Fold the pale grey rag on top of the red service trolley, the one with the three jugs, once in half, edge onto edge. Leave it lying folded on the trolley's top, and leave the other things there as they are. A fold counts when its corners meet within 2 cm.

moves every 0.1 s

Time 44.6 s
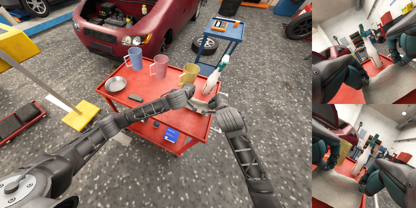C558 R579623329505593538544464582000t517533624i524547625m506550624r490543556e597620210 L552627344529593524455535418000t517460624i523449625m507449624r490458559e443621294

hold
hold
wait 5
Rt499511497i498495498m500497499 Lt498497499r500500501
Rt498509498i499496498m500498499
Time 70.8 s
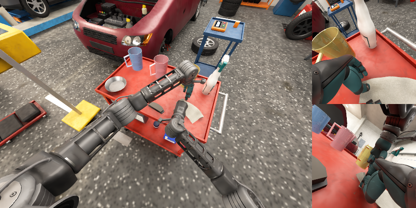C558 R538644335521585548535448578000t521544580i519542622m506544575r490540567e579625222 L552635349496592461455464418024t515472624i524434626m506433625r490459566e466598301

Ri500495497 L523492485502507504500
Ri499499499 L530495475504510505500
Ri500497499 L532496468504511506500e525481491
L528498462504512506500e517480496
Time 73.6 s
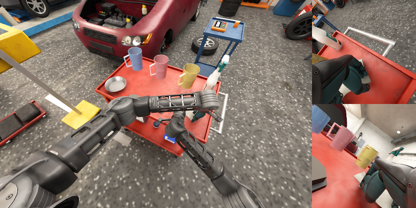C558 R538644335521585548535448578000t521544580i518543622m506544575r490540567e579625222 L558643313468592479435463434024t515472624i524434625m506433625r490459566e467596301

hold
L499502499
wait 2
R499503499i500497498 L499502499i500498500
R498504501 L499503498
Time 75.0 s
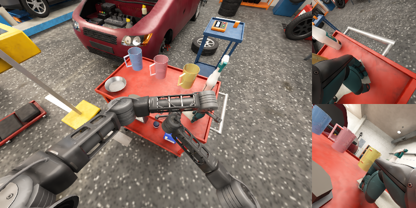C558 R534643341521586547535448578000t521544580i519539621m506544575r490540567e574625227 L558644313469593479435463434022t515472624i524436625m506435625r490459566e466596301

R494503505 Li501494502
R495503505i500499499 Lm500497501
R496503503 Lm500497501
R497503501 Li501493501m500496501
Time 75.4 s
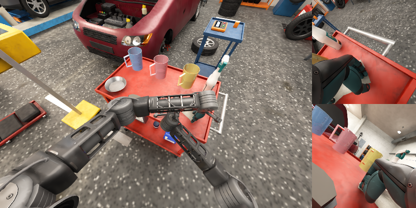C558 R533643343521586547535448578000t521544580i519539620m506544575r490540567e572624228 L558643313469593479435463434022t515472624i524436625m506435625r490459566e466596301

Ri499500500
hold
Li501493502
Ri500499500 Li501492502
R500502499
R500500499
R500497499501500500500i500500499 Lm501497501
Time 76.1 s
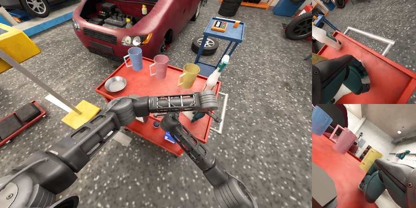C558 R532643343521586547535448578000t521544580i519539621m506544575r490540567e572624229 L558643313469593479435463434023t515472624i524435625m506434625r490459566e466596301

R499493498502500499500i499500500
R497490494502500499500i499505502 Li501491502
R495490489503500498500i498508504
R493491482503500498500i499507503
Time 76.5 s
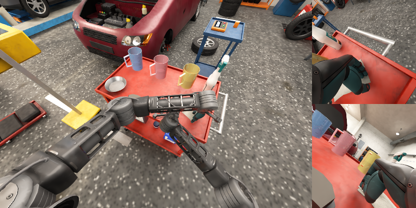C558 R532640341522584550534445577000t521544580i518544623m506544575r490540567e573625228 L558643313469593479435463434023t515472624i524435625m507433625r490459566e466596301

R490494477502500499500
R490496477e505504492 Lm500497501
R493498482 Li501490501
R496498490
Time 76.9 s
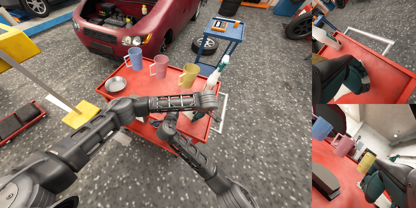C558 R529638333523582552533443575000t521544580i518546624m506544575r490540567e575627224 L558643313469593479435463434024t515472624i523434625m507433625r490459566e466596301

R498500496500500500500
Li502491502m500498501
Li502491502
hold
L499504499
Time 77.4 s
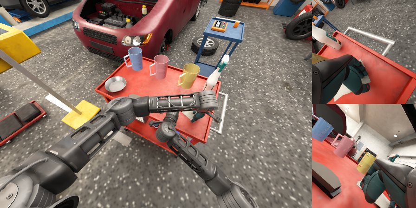C558 R528637331523582552533443575000t521544580i518546624m506544575r490540567e575627224 L558643313469593479435463434024t515472624i524434625m507433625r490459566e466596301

L499502499m499498501
L499499499
L499496499
L499491501m500500501
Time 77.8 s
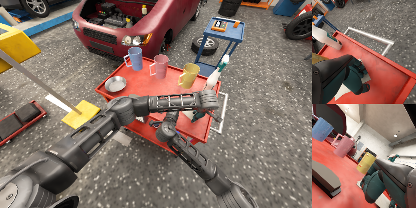C558 R528637331523582552533443575000t521544580i518546624m506544575r490540567e575627224 L558642313468592479435462434028t515472624i525427627m506431626r490459566e466596302

L499484504i500498500m501502499
L497477507i499505499
L493473510i499507499
L491475512i499507499
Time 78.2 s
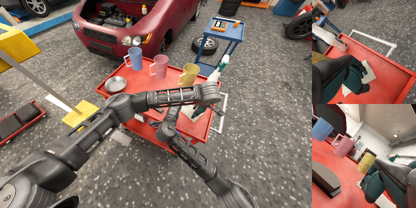C558 R528637331523582552533443575000t521544580i518546624m506544575r490540567e575627224 L555632316468592479435463434025t515473624i524431626m507434625r490459566e465592303

L492481510
L495488506
hold
hold
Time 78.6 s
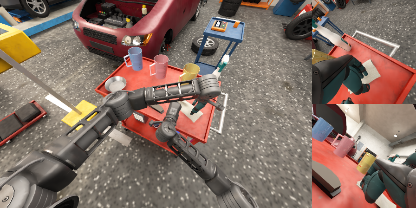C558 R528637331523582552533443575000t521544580i518546624m506544575r490540567e575627224 L554628318468592479435462434024t515473624i524434625m507434625r490459566e464590305

hold
R499499498 L498487503502498499500
R499498495 L496472506503496497500
R506497491502496500500 L491461509503495496500
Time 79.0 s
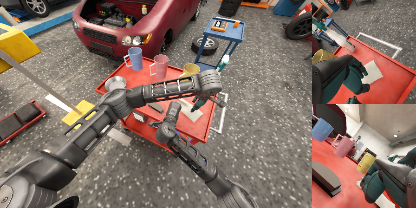C558 R528637330523582552533443575000t521544580i518546624m506544575r490540567e575627224 L553622320471593480436465431024t515473624i524434625m507434625r490459566e463588306

R514496487503491500500 L487458510503495496500e487483509
R522494481504487500500 L482458511504495496500e482483510
R525492477505485501500 L477460513504495496500e478485510
R527491477505484501500 L469467514504495496500e471489510
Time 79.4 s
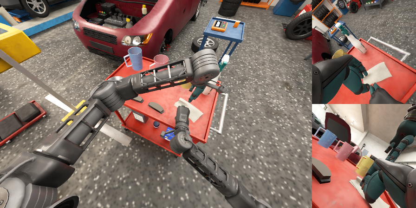C558 R536634322512578561518438576000t521544580i518546624m506544575r490540567e590625212 L544603325479596484440474424024t515473624i524434625m507434625r490459566e455581310

R528492479505484500500 L463474515503495496500
R531493483505484500500 L458482516503494496500
R533495486505483501500 L456489516504494496500
R535495491505483501500 L454496514504495496500
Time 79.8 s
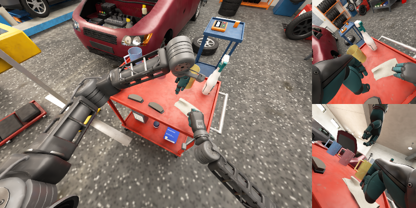C558 R549631315496574568500432574000t521544580i518546624m506544575r490540567e607617194 L527596332487598488445483418024t515473624i524434625m507434625r490459566e439581313

R536497496505484501500 L454502513503495496500
R536499502505484501500 L453506514503494496500
R536501506505484500500 L454509513504494496500
R535501510505484500500 L458511511504495497500
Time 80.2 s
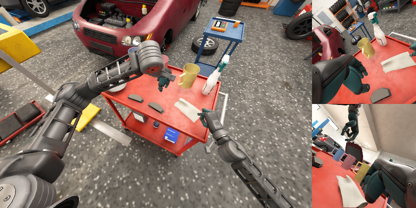C558 R564630317480568570484427567000t521544580i518546624m506544575r490540567e614608184 L507599337494600493451491413024t515473624i524434625m507434625r490459566e418585311

R533503513505484501500 L463512509503496497500e456504488
R530504515504485501500 L470511508502497497500e465499489
R525504515504486500500 L476509506501497498500e472500490
R520503513504488500500 L487505503
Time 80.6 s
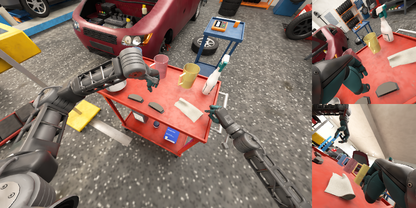C558 R576631323465564569472423557000t521544580i518546624m506544575r490540567e615607188 L496603340498600496455495411024t515473624i524434625m507434625r490459566e402586306

R516502510503491501500 L496502501
R509501506
R503500502
hold
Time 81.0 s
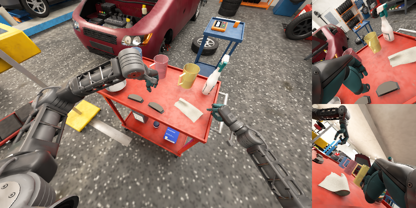C558 R579631325460562568469421554000t521544580i518546624m506544575r490540567e613607192 L495603340498600495455495411024t515473624i524434625m507434625r490459566e401586305

hold
R502487494497503499500
R505474488494507497500
R508469483493509497500
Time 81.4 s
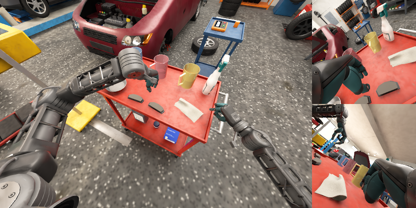C558 R580625322466567567471425560000t521544580i518546624m506544575r490540567e617601189 L496603340498600495455495411024t515473624i524434625m507434625r490459566e402586305

R508471480492508497500
R507473480493508498500
R507477482494507498500 L499500500501500500500
R505484482495506499500 L500500500
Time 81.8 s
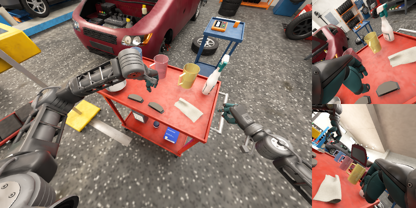C558 R583615313476574563476432570000t521544580i518546624m506544575r490540567e624582181 L495603340498600496455495411024t515473624i524434625m507434625r490459566e401586305

R505485483495505499500
R504485484495505499500
R505485484495505498500
R505487481495506498500
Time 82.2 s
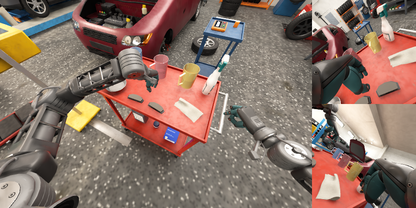C558 R586609306482578559480438576000t521544580i518546624m506544575r490540567e625566176 L496603340498600496455496411024t515473624i524434625m507434625r490459566e401586305

R505488480495506499500
R505488480495506499500
R505490482495505498500e495474485
R505491484496504498500e495481486
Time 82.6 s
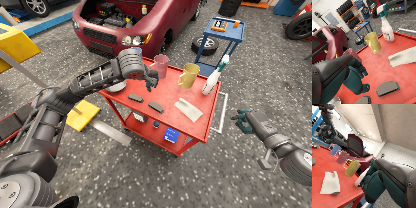C558 R588605297489583555485444581000t521544580i518546624m506544575r490540567e623553169 L496603340498600496455495411024t515473624i524434625m507434625r490459566e401586305

R505493486496504499500e497494484
R504493486496505499500e498503483
R503494484496505499500e499510480
R504493482495505498500e499512477
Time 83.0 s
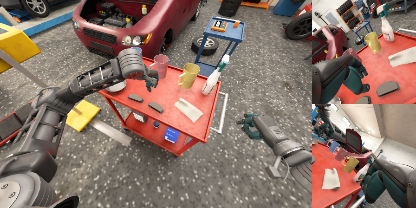C558 R590602291494586551491449585000t521544580i518546624m506544575r490540567e622553162 L496603340498600496455496411024t515473624i524434625m507434625r490459566e401586305

R504494481495504498500e498514478
R502496488497502499500
hold
hold
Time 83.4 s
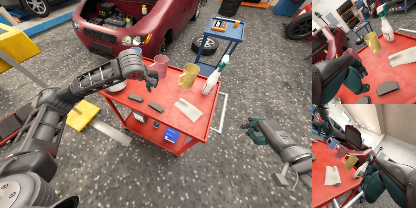C558 R590602288496588548492452587000t521544580i518546624m506544575r490540567e621558158 L494604342498600496455495411024t515473624i524434625m507434625r490459566e400587307

hold
Ri499502501
Rt500501507i499512503m500500505r500500501
Rt498490531i499530505m499504522r500498515
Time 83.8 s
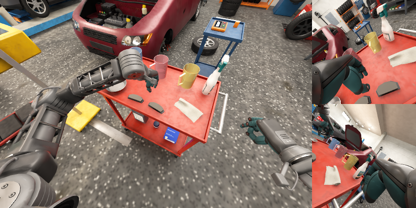C558 R590602288496588548492452587000t521545585i517553626m506543578r490540568e621558158 L494604342498600496455495411024t515473624i524434625m507434625r490459566e400587307

Rt495465543i500548502m498526543r499512540
Rt495447533i502541499m499549543r498550552
Ri502527496m499557526r498566537
Rt499474499i502514496r499552513
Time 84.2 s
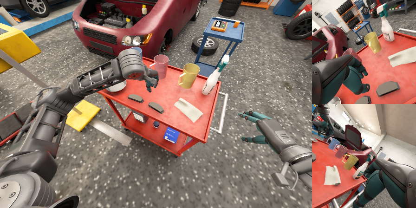C558 R590602288496588548492452587089t516494625i518599626m504596626r488593624e621558158 L494604342498600496455495411024t515473624i524434625m507434625r490459566e400587307

Ri503507498m500518500r500521499
Rr500508498
hold
Rr500503500
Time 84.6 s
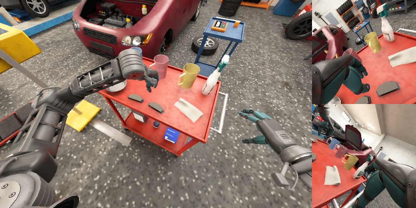C558 R590602288496588548492452587096t515488623i521604625m504606626r488606621e621558158 L494604342498600496455495411024t515473624i524434625m507434625r490459566e400587307

hold
hold
hold
hold
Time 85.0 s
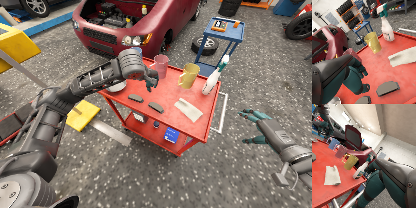C558 R590602288496588548492452587096t515488623i521604625m504606626r488607622e621558158 L494604342498600496455495411024t515473624i524434625m507434625r490459566e400587307

hold
hold
hold
hold
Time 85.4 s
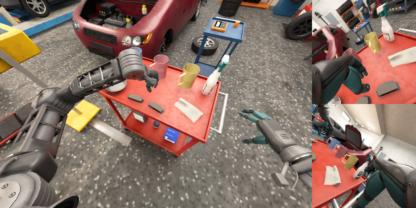C558 R590602288496588548492452587096t515488623i521604625m504606626r488607622e621558158 L494604342498600496455495411024t515473624i524434625m507434625r490459566e400587307

done
